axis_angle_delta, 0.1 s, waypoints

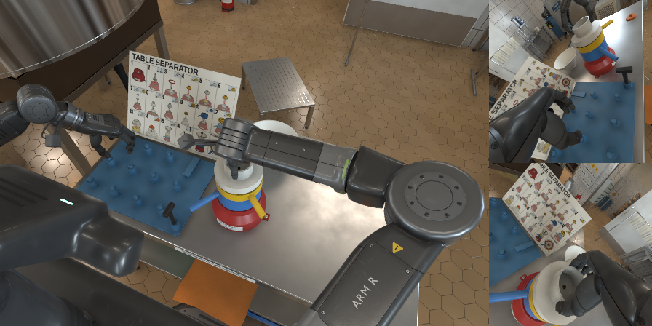R 470 2 232, 1 -1 -100, 94 35 0, 69, tips 15 4 124, 21 87 126, 4 89 125, -12 84 121, -28 85 110. L 398 332 194, 1 0 -100, -71 70 0, 42, tips 15 -18 125, 23 -75 126, 6 -75 125, -10 -40 66, -22 -39 59. Base. Camera 62 -188 810, 56 23 -79, 39 -92 1

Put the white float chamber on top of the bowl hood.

right position: 0.0 0.0 -0.6; rotation: 0.93 0.38 0.02 0.9; gripper: 5.5; thumb: 0.0 1.1 0.0; index: 0.0 -0.4 0.0; middle: 0.0 -0.4 -0.1; ring: 0.0 -0.1 0.0
left position: 0.0 0.0 0.0; rotation: 0.41 -0.91 -0.10 0.1; thumb: 0.0 0.0 -0.1; index: 0.0 0.0 0.0; middle: 0.0 0.0 0.0; ring: 0.0 -0.1 0.0; little: 0.1 0.0 -0.1
base: 0.0 0.1 0.0
